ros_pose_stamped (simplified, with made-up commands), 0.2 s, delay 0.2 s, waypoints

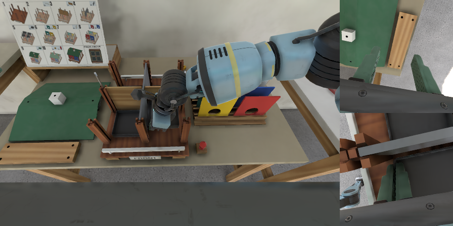R 432 64 862, 0 36 -93, 100 3 1, 2. L 424 410 1103, -1 1 -100, -100 -2 1, 50. Base. Head 0 56. Camera 178 0 1317, 57 0 -82, 0 -100 0
right_pose: {position: {x: 0.4324, y: 0.0639, z: 0.8618}, orientation: {x: -0.684, y: -0.706, z: -0.132, w: 0.130}}
right_gripper: {position: 0.0021}
left_pose: {position: {x: 0.4237, y: 0.4098, z: 1.1032}, orientation: {x: 0.713, y: -0.701, z: -0.005, w: 0.001}}
left_gripper: {position: 0.0501}
base: {forward: 0.0000, left: 0.0000, turn_left: 0.000}
head: {pan: -0.002, tilt: 0.970}

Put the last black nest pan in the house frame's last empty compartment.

right_pose: {position: {x: 0.4265, y: 0.0593, z: 0.8161}, orientation: {x: -0.688, y: -0.702, z: -0.129, w: 0.133}}
right_gripper: {position: 0.0001}
left_pose: {position: {x: 0.4234, y: 0.4096, z: 1.1035}, orientation: {x: 0.713, y: -0.701, z: -0.005, w: 0.000}}
base: {forward: -0.0001, left: -0.0001, turn_left: -0.001}
head: {pan: -0.010, tilt: 0.969}
